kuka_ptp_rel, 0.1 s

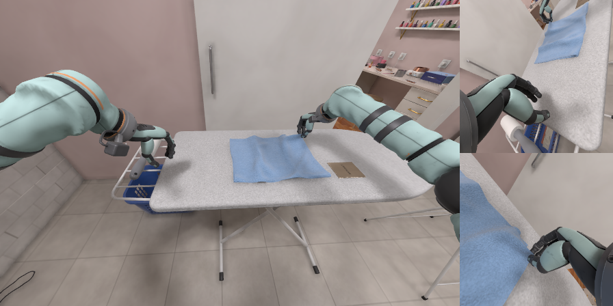R joints 88 63 -54 65 96 -76 38, 729 -328 916, 1 0 -100, 99 10 1, 0, tips 14 35 101, 18 48 103, 4 32 101. L joints 86 69 -41 116 108 -94 60, 538 144 980, 0 0 -100, -82 57 0, 28, tips 13 -19 104, 18 -59 105, 4 -59 105. Torso joints 133. Camera 237 -6 1247, 76 -6 -64, -6 -100 2

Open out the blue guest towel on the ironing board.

R: PTP_REL {A1 0.08, A2 0.95, A3 0.93, A4 1.49, A5 2.22, A6 -1.12, A7 -2.22}
R: SET_thumb({thumb_x 0.9, thumb_y 1.8, thumb_z -0.5})
R: SET_index({index_x -0.4, index_y -2.3, index_z -1.3})
L: PTP_REL {A1 -0.01, A2 -0.03, A3 -0.01, A4 -0.05, A5 -0.01, A6 0.01, A7 -0.03}
L: GRIP(27.9)
